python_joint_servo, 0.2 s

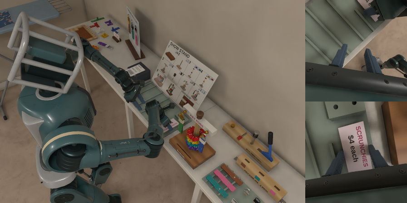R joints 68 1 -99 69 -132 67 65, 528 53 805, 41 1 -91, 23 -97 9, 59. L joints 62 64 -89 121 54 -48 -155, 425 191 872, 38 -32 -87, -65 -76 0, 43. Torso joints 428. Base. Camera 146 -750 1932, 24 65 -72, 94 -35 -1
right.servo_j([1.190, 0.018, -1.731, 1.197, -2.304, 1.176, 1.143])
right.gripper.move(0.059)
left.servo_j([1.089, 1.122, -1.556, 2.118, 0.944, -0.843, -2.697])
left.gripper.move(0.043)
torso.move(0.428)
base.move(0.000, 0.000, 0.000)

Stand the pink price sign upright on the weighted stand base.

right.servo_j([1.212, 0.029, -1.720, 1.231, -2.292, 1.203, 1.146])
right.gripper.move(0.055)
left.servo_j([1.055, 1.148, -1.542, 2.132, 0.877, -0.783, -2.635])
left.gripper.move(0.030)
